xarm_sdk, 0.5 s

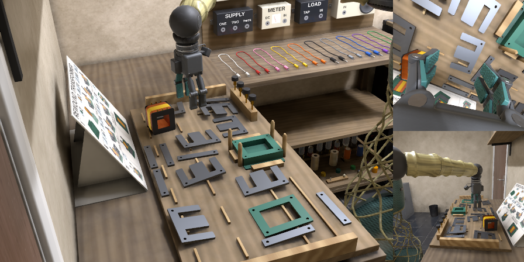R 802 -294 157, 0 1 -100, 6 100 1, 80. Camera 1353 738 728, -41 -76 -51, -86 50 -5
arm.set_servo_cartesian([802.3, -293.6, 156.9, 179.7, -0.2, 176.7])
arm.set_gripper_position(606)

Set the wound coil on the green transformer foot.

arm.set_servo_cartesian([858.5, -385.7, 128.3, 179.8, 0.1, 175.9])
